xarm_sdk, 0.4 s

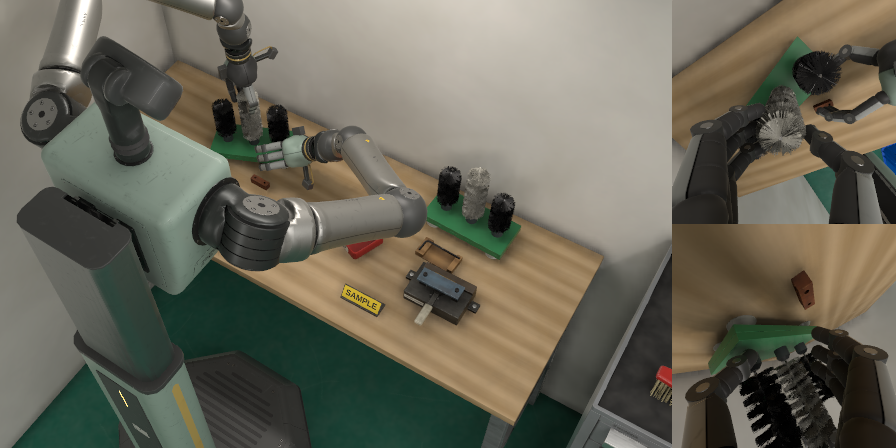R 514 89 68, -1 79 -62, -88 29 38, 63, tips 0 -40 145, 23 39 147, 0 40 147, -23 40 146. L 536 176 195, 1 0 -100, -52 -85 -1, 49, tips 0 30 145, 23 -30 147, 0 -36 148, -23 -23 146. Base. Camera -534 -846 1696, 47 34 -81, 55 -83 -3
right.set_servo_cartesian([514.2, 88.6, 67.7, 148.1, 43.4, -131.3])
right.set_gripper_position(421)
right.move_thumb(0.0, -40.3, 145.0)
right.move_index(23.0, 39.4, 146.6)
right.move_middle(0.0, 39.9, 146.5)
right.move_ring(-23.0, 39.8, 146.3)
left.set_servo_cartesian([536.0, 176.4, 194.9, -179.5, -0.6, -31.3])
left.set_gripper_position(328)
left.move_thumb(0.0, 30.2, 144.8)
left.move_index(23.0, -29.6, 146.7)
left.move_middle(0.0, -36.1, 147.5)
left.move_ring(-23.0, -22.6, 145.6)
base.move(0.0, 0.0, 0.0)

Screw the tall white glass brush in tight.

right.set_servo_cartesian([513.8, 86.4, 76.6, 147.2, 42.5, -132.0])
right.set_gripper_position(487)
right.move_thumb(0.0, -49.5, 145.0)
right.move_index(23.0, 39.5, 146.5)
right.move_middle(0.0, 40.4, 146.4)
right.move_ring(-23.0, 40.5, 146.3)
left.set_servo_cartesian([535.8, 175.8, 204.3, -179.6, -0.5, -31.4])
left.set_gripper_position(414)
left.move_thumb(0.0, 38.6, 144.8)
left.move_index(23.0, -38.1, 146.7)
left.move_middle(0.0, -43.5, 147.4)
left.move_ring(-23.0, -35.7, 146.7)
